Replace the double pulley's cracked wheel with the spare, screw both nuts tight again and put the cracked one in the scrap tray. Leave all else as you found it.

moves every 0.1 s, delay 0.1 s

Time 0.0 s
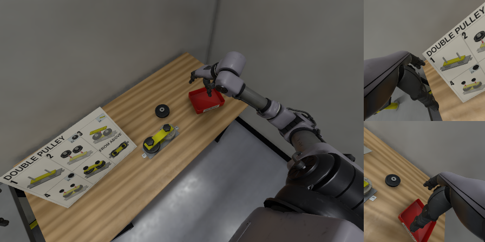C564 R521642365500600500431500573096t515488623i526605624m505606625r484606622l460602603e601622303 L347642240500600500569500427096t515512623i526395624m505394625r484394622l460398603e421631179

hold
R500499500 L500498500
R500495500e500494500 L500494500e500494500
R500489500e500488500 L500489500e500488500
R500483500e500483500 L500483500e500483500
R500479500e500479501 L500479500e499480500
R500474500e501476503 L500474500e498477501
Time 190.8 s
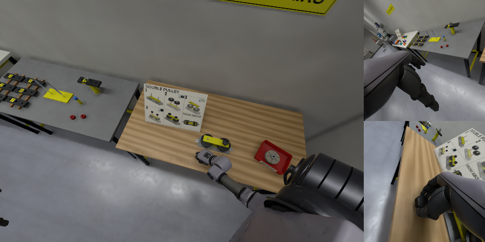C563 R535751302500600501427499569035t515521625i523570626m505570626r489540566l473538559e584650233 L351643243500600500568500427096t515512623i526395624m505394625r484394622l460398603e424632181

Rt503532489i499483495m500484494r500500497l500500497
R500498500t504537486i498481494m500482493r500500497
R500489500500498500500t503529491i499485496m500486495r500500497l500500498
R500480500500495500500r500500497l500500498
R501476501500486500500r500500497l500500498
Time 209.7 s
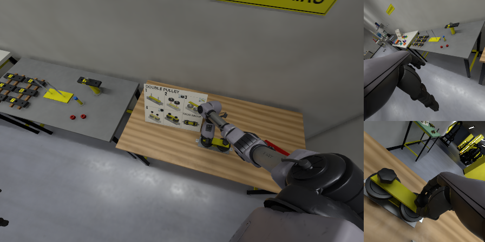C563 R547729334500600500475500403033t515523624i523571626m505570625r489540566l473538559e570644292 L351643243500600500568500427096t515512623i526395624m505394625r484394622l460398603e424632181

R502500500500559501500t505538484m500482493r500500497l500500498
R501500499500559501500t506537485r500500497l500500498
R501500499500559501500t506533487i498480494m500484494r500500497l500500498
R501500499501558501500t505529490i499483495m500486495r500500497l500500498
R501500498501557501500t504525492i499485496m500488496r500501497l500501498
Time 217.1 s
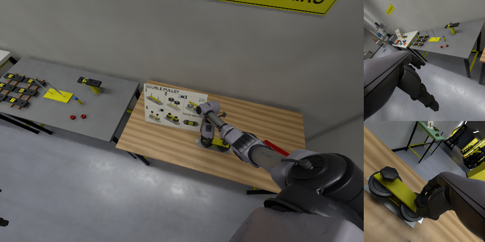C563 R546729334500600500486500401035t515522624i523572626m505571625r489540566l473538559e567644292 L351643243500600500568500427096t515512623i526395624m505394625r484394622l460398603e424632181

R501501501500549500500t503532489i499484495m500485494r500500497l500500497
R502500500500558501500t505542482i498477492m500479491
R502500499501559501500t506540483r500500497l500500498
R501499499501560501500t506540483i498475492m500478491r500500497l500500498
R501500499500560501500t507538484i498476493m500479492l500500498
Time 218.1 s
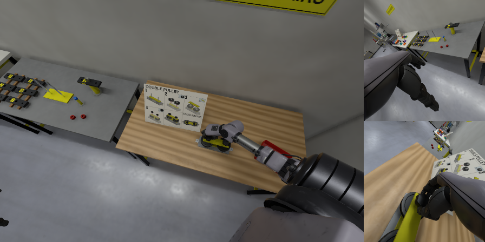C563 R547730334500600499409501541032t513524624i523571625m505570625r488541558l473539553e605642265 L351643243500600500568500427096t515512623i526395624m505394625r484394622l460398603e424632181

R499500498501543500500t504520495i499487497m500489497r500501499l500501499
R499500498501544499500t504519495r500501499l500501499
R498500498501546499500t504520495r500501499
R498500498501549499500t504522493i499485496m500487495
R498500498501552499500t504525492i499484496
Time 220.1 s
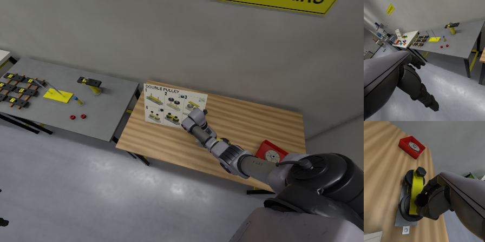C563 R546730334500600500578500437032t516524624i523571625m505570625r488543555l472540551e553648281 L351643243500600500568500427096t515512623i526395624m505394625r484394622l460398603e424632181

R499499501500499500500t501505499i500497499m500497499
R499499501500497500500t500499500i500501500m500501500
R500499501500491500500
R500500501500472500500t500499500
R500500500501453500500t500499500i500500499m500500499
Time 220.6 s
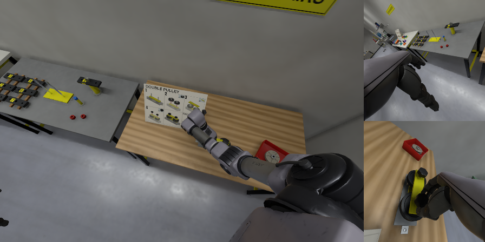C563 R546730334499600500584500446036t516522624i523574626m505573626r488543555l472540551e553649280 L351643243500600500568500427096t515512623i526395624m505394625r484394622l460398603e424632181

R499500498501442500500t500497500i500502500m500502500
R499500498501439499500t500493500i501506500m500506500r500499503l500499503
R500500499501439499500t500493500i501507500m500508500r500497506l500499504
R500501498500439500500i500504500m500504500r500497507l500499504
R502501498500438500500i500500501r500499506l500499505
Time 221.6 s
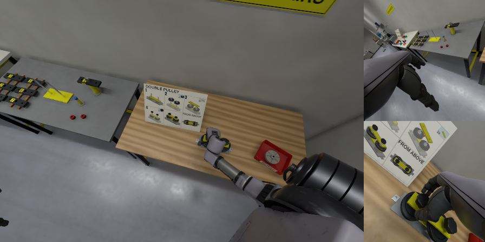C563 R546730333501600499502501600050t516514624i523579625m505579625r489540566l473538559e584651245 L351643243500600500568500427096t515512623i526395624m505394625r484394622l460398603e424632181

R502499500500453501500
R501499501500455501500
R501500501499456501500
R501500501499457501500
R500499501499454501500
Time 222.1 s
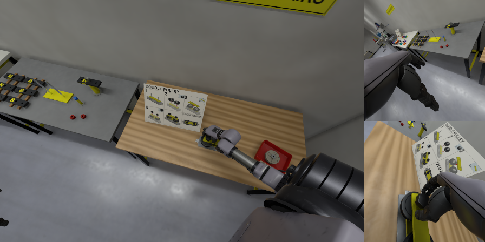C563 R547730333501600500427501569050t516514624i523580625m505579625r489540566l473538559e600646253 L351643243500600500568500427096t515512623i526395624m505394625r484394622l460398603e424632181

R500499501499452501500
R500499501498448501500
R500499501498444501500
R499498502499441501500
R499498501499441500500
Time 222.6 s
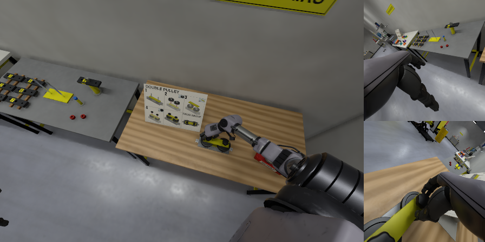C563 R547730334501600501402501482050t516514624i523580625m505579625r489540566l473538559e602641275 L351643243500600500568500427096t515512623i526395624m505394625r484394622l460398603e424632181

R499499500498440500500
R498499500498440499500
R498499500498440499500
R498499499498444499500
R498498499498464499500
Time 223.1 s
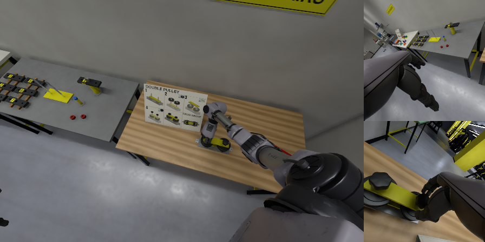C563 R547730334499600501470501405050t516514624i523580625m505579625r489540566l473538559e575644291 L351643243500600500568500427096t515512623i526395624m505394625r484394622l460398603e424632181

R499499499499487498500
R501500500
hold
Rt499502500i500498500m500498500
Rt499505500i500495500m500495500
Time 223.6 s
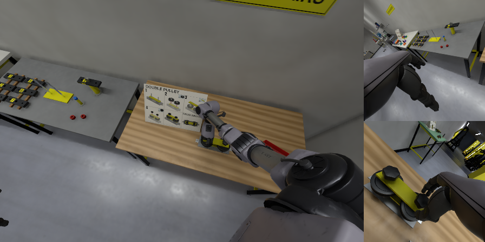C563 R547729334500600500491500400050t515514624i523579625m505579625r489540566l473538559e566644292 L351643243500600500568500427096t515512623i526395624m505394625r484394622l460398603e424632181

Rt500508500i499492500m500492500
R500500500500501500500t500510500i499490500m500490500
R500500500500503500500t500510500i500495500m500495500
R500500500500507500500t500499500i500499500m500499500
R500500500500514500500t502515496i499492498m500492497r500501499l500500499
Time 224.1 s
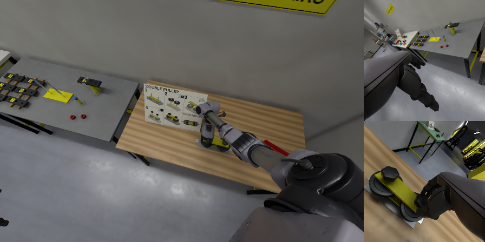C563 R547729334500600500487500401035t514522625i523572626m505571626r489540566l473538559e566644292 L351643243500600500568500427096t515512623i526395624m505394625r484394622l460398603e424632181

R501501500500529500500t504531489i499483495m500484493r500500497l500500498
R502500500500543500500t505542482i498477493m500479491l500500497
R502500500500549501500r500500497
R502500499500552501500t506541481i498476492m500478491r500500497l500500498
R501500499500552501500r500500497l500500498
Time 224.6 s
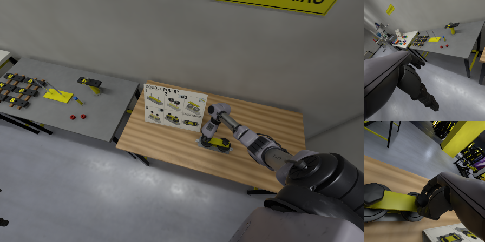C563 R547730334501600500430500429031t513524624i523571625m505570625r489540562l473538556e582644289 L351643243500600500568500427096t515512623i526395624m505394625r484394622l460398603e424632181

R501500499501551501500t508541482r500500497l500500498
R501500499501552500500
R501500499500552500500t508539484i498478493m500479492r500501497l500501498
R501500498501551501500t508537486i498479494m500481493
R501500498501550501500t507534487i498481494m500482493r500501498l500501498
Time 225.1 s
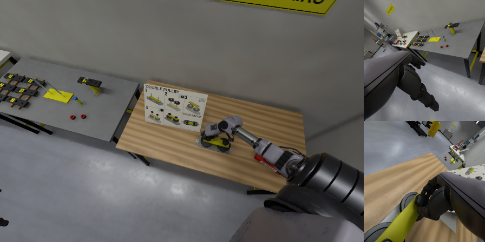C563 R547730334501600499401501514031t514524624i523571625m505570625r488541558l473538553e603641274 L351643243500600500568500427096t515512623i526395624m505394625r484394622l460398603e424632181

R500500498501548500500t506532488i498481495m500483494r500501499
R500500498501545500500t506531489i498482495r500502499l500501499
R499500498501543500500m500484494
R499500498501543500500t505530490l500501499
R498500498501545499500
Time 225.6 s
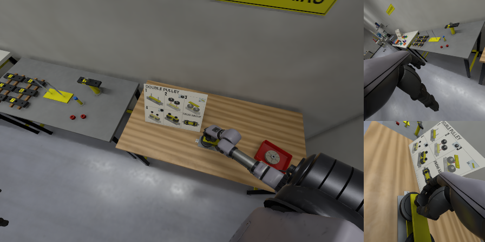C563 R547730334499600499443500582031t515524624i523571625m505570625r488543556l472539551e600646253 L351643243500600500568500427096t515512623i526395624m505394625r484394622l460398603e424632181

R498500498500547499500t505532488i498480494m500483493
R498500498500549499500t506535487m500482493
R498500499501551499500t506536486i498479494m500481493
R497499499501552499500t506537485i498478493m500480492
R497499499500551499500
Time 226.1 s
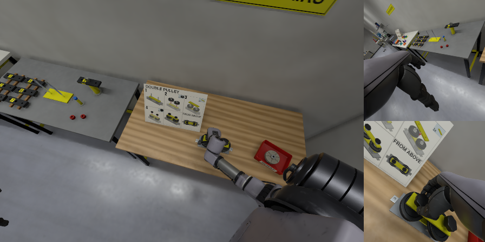C563 R547730333499600500527500596031t515524624i523571625m505570625r488543556l472540551e584651245 L351643243500600500568500427096t515512623i526395624m505394625r484394622l460398603e424632181

R497499500500549499500
R497499500500537499500m500481492
R498499500500526499500
R498499500500521500500
R498499500500520500500
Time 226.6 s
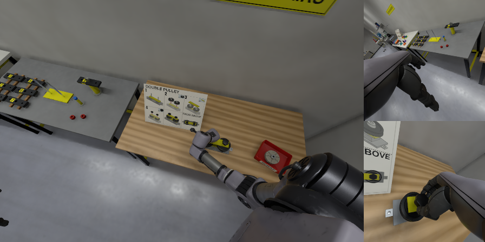C563 R547730333500600500582500557031t515524624i523571625m505570625r488543556l472540551e567654252 L351643243500600500568500427096t515512623i526395624m505394625r484394622l460398603e424632181

R498499501499520500500
R498499501499520500500
R498499501500520500500
R498499501500519499500
R498499501499520500500
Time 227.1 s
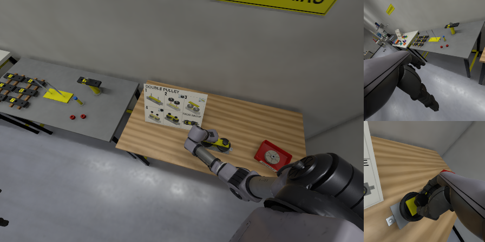C563 R546730333500600501597500524031t515524624i523571625m505570625r488543556l472540551e561654260 L351643243500600500568500427096t515512623i526395624m505394625r484394622l460398603e424632181

R498499501499520500500
R498499501500520500500
R499499501500519500500
R499498501500520500500
R499499501500520500500
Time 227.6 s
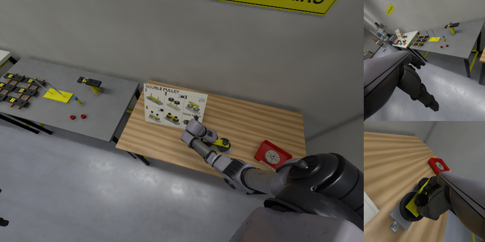C563 R546730333500600500599500489031t515524624i523571625m505569625r488543556l472540551e556652268 L351643243500600500568500427096t515512623i526395624m505394625r484394622l460398603e424632181

R499499502499520500500
R499498502499520500500
R499498501500520500500
R499499501500520500500
R499499502500520500500t505536486
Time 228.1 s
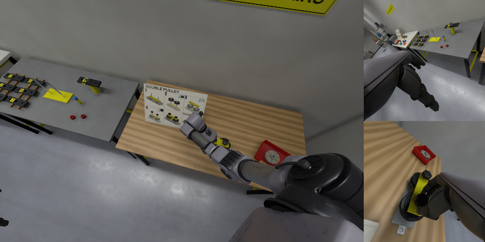C563 R546730333500600500589500454031t516524624i523571625m505569625r488543556l472540551e553650276 L351643243500600500568500427096t515512623i526395624m505394625r484394622l460398603e424632181

R500498502500518500500
R500498501500511500500
hold
hold
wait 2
R500498502
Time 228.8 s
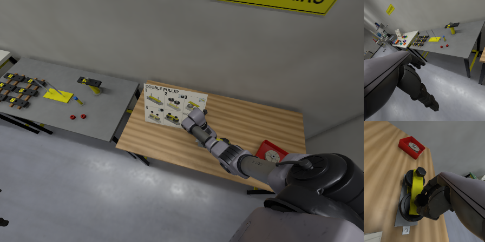C563 R546730334500600500577500437031t515524624i523571625m505569625r488543556l472540551e553648282 L351643243500600500568500427096t515512623i526395624m505394625r484394622l460398603e424632181

R500497502
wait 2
Rt503526492i499485496m500487495
R499497502500499500500t501508498i500496499m500496499
R499497502500497500500t500499500i500501500m500501500
R499497502500491500500
R500498501500473500500t500499500
R500500500500454500500t500499500i500499500m500499499
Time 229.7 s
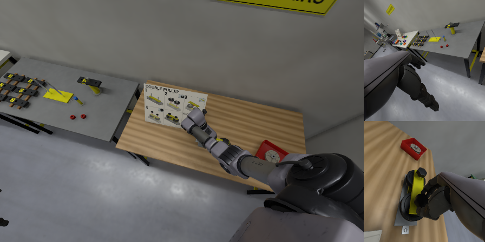C563 R546729334500600500581500441036t515523624i523574626m505573626r488543556l472540551e553648281 L351643243500600500568500427096t515512623i526395624m505394625r484394622l460398603e424632181

R499501498500444500500t500497500i500502500m500501499
R499501498500441500500t500493500i501507500m500505499r500499503l500499503
R500500499501442500500t500492500i501509499m500508499r500497506l500499504
R500501498501442500500t500495500i500505500m500506500r500497507l500499505
R501501498501441500500i500501500m500502500r500499506l500499505
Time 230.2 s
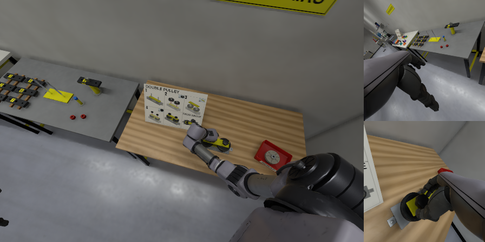C563 R546729334500600499595500531048t515516624i523580625m505578625r488541559l473539553e561654260 L351643243500600500568500427096t515512623i526395624m505394625r484394622l460398603e424632181

R501501498500442501500i500498500r500500504l500499504
R502500498500441501500i500498500m500499500l500499503
R502500498501445501500
R501500498501465501500i500499500r500500501
hold
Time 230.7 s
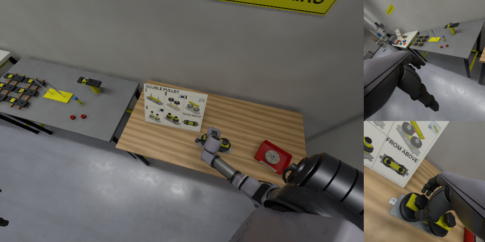C563 R546729333501600499520500598051t515514624i523580625m505580625r489540565l473537559e582652245 L351643243500600500568500427096t515512623i526395624m505394625r484394622l460398603e424632181

R499501500500498501500
hold
R501500500t500502500i500498500m500499500
Rt500505500i500495500m500495500
Rt500508500i499492500m500492500
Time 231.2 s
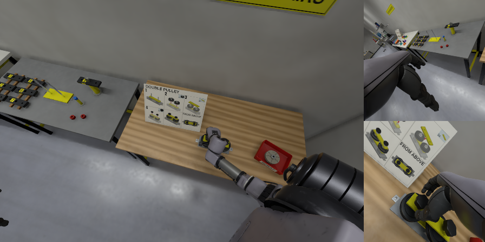C563 R546729333500600500509500600050t515515624i523579625m505580625r489540566l473537559e585651245 L351643243500600500568500427096t515512623i526395624m505394625r484394622l460398603e424632181

R500500500500501500500t500510500i499490500m500490500
R500500500500503500500t500510500i500495500m500490500
R500500500500507500500t500499500i500499500m500501500
R500501499500512500500t502515496i499492498m500494497r500500499l500500499
R499501499500518500500t504532489i499484495m500486494r500500497l500500498
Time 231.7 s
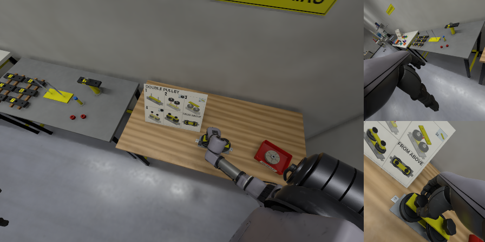C563 R546729334500600500514500599035t515522625i523571626m505571626r489540566l473537559e584651245 L351643243500600500568500427096t515512623i526395624m505394625r484394622l460398603e424632181

R499500499500523500500t505542482i498478493m500479492l500500497
R499500500500525500500t505540483r500500497
R500500500500526500500t505541482i498476492m500477491r500500497l500500498
R500500500500526500500l500500498
R500500500499525500500t506541482r500500497l500500498
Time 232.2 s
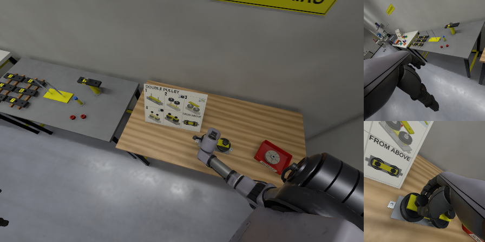C563 R546729334500600500552500586031t514525624i523570625m505571625r489540562l473537556e575653247 L351643243500600500568500427096t515512623i526395624m505394625r484394622l460398603e424632181

R499500500499526500500
R499500499500526499500t507539483i498478493m500478492r500501497l500501498
R499500499500525499500t507538484i498479493m500479492
R499500499499525500500t506536485i498479494m500480492r500501498l500501498
R499500500499525500500t505535486i498480494r500501499
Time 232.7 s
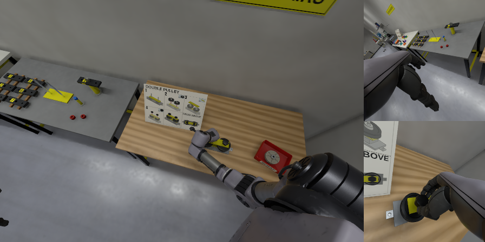C563 R546729334500600501585499553031t514525624i523570625m505571625r488541558l473538553e565654254 L351643243500600500568500427096t515512623i526395624m505394625r484394622l460398603e424632181

R499500500500525500500t505534487m500481493r500501499l500501499
R499500500500525500500r500501499
R499500500500525500500t505533487i498481494r500501499l500501499
R499500500499526500500t505533488m500482493l500501499
R499500500499526501500t506532488
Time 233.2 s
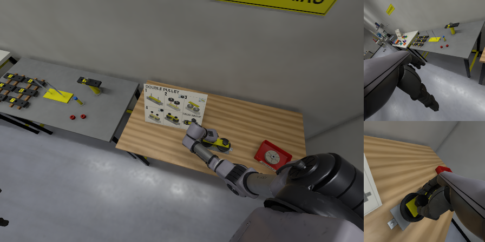C563 R546729334501600501599499510031t514525624i523570625m505571625r488543556l472540551e558653264 L351643243500600500568500427096t515512623i526395624m505394625r484394622l460398603e424632181

R499500499499526501500t507532488
R499500499500525501500
R498500499500519500500
R498500499499513500500t510532488
R498500498499510501500
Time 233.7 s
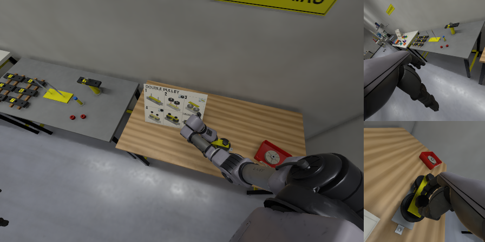C563 R547729334501600501595500469031t510525624i523570625m505572625r488543556l472540551e554651274 L351643243500600500568500427096t515512623i526395624m505394625r484394622l460398603e424632181

R498500498500510501500
R499500499500497500500t514532488i498482495m500481493
hold
Rt516532488
hold
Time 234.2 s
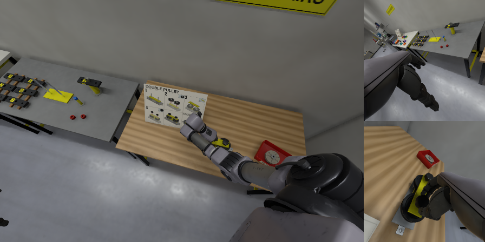C563 R547729334501600501594499467031t510525624i523570625m505571625r488543556l472540551e553650275 L351643243500600500568500427096t515512623i526395624m505394625r484394622l460398603e424632181

hold
Rt508519496i499490498m500490497
R499500500499502501500t500502500i500499500m500499500
Rt499500500i500501500m500501500
Rt500500499
Rt500500499i500501500
